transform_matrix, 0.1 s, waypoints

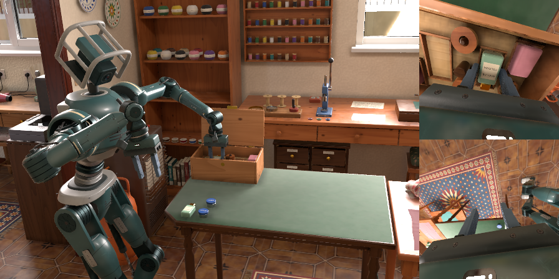R 377 -323 1132, 18 1 -98, -98 0 -18, 49. L 377 457 858, 0 0 -100, -100 0 0, 47. Base. Camera 959 -1574 1740, -27 90 -35, 96 27 -5
right matrix: 0.005 -0.984 0.179 0.377 -1.000 -0.003 0.010 -0.323 -0.009 -0.179 -0.984 1.132; gripper: 0.049
left matrix: -0.004 -1.000 0.003 0.377 -1.000 0.004 0.003 0.457 -0.003 -0.003 -1.000 0.858; gripper: 0.047
base: 0.000 0.000 0.000

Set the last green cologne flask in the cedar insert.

right matrix: 0.003 -0.986 0.166 0.377 -1.000 -0.001 0.015 -0.323 -0.014 -0.166 -0.986 1.132
left matrix: 0.004 -1.000 0.005 0.377 -1.000 -0.004 0.000 0.447 0.000 -0.005 -1.000 0.913; gripper: 0.050
base: 0.000 0.001 0.000
